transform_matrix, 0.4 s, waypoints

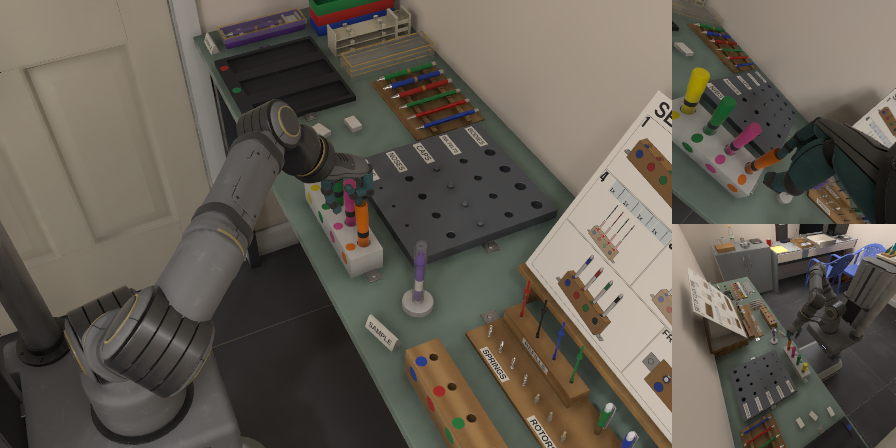R 427 80 122, 3 1 -100, 100 1 3, 13, tips 13 19 104, 13 54 104, 6 36 62. Base. Camera 147 -628 872, 24 65 -72, 92 -38 -4
matrix: -0.012 1.000 0.026 0.427 1.000 0.012 0.005 0.080 0.005 0.026 -1.000 0.122; gripper: 0.013; thumb: 0.013 0.019 0.104; index: 0.013 0.054 0.104; middle: 0.006 0.036 0.062
base: 0.000 0.000 0.000

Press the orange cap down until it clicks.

matrix: -0.011 1.000 -0.001 0.426 1.000 0.011 -0.001 0.080 0.000 -0.001 -1.000 0.141; gripper: 0.034; thumb: 0.013 0.010 0.104; index: 0.013 0.078 0.106
